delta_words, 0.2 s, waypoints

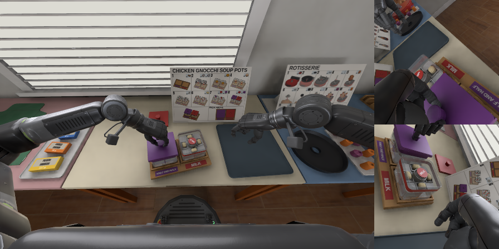R 218 424 263, 0 100 0, -87 0 49, 31, tips 15 15 125, 15 78 125, 7 44 74, -10 40 66, -21 39 60. L -112 462 255, 3 100 -3, -100 3 3, 7, tips 11 -32 123, 15 -63 124, 7 -45 62, -10 -43 56, -22 -42 51. Base. Head -1 50. Camera 586, 0 79 62, 100 0 0

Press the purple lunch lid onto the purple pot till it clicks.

R right 0 open 1t500500500i500500500m500500500r500500500l500500499 L up 1 away 1 tipaway 0 close 7t508476491i504524490m500501501r500500500l500500500 B500500500
